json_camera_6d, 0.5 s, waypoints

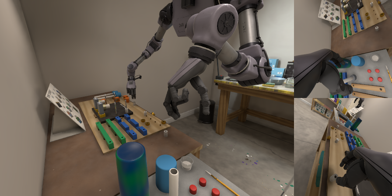R -110 -12 1211, 5 95 31, 4 31 -95, 31, tips 14 24 125, 23 70 125, 5 70 126, -11 40 66, -27 38 59. L 119 38 388, 21 98 -3, 85 -20 -49, 65, tips 15 -7 125, 24 -86 125, 5 -87 125, -11 -40 66, -27 -37 60. Base. Camera 466, -5 -95 -32
{"right": {"position": [-0.110, -0.012, 1.211], "rotation": [0.997, -0.066, 0.026, 0.045, 0.311, -0.949], "gripper": 0.031, "thumb": [0.014, 0.024, 0.125], "index": [0.023, 0.070, 0.125], "middle": [0.005, 0.070, 0.126], "ring": [-0.011, 0.040, 0.066], "little": [-0.027, 0.038, 0.059]}, "left": {"position": [0.119, 0.038, 0.388], "rotation": [0.483, -0.081, 0.872, 0.849, -0.199, -0.489], "gripper": 0.065, "thumb": [0.015, -0.007, 0.125], "index": [0.024, -0.086, 0.125], "middle": [0.005, -0.087, 0.125], "ring": [-0.011, -0.040, 0.066], "little": [-0.027, -0.037, 0.060]}, "base": [0.000, 0.000, 0.000]}

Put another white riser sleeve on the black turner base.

{"right": {"position": [-0.110, 0.015, 1.221], "rotation": [0.998, -0.063, 0.021, 0.040, 0.320, -0.946], "gripper": 0.032, "thumb": [0.015, 0.024, 0.125], "index": [0.022, 0.070, 0.125], "middle": [0.005, 0.071, 0.126], "ring": [-0.012, 0.040, 0.066], "little": [-0.027, 0.038, 0.059]}, "left": {"position": [0.118, 0.039, 0.389], "rotation": [0.483, -0.081, 0.872, 0.849, -0.198, -0.489], "gripper": 0.065, "thumb": [0.015, -0.007, 0.124], "index": [0.024, -0.086, 0.126], "middle": [0.005, -0.088, 0.125], "ring": [-0.011, -0.040, 0.065], "little": [-0.027, -0.037, 0.060]}, "base": [0.000, 0.000, 0.000]}
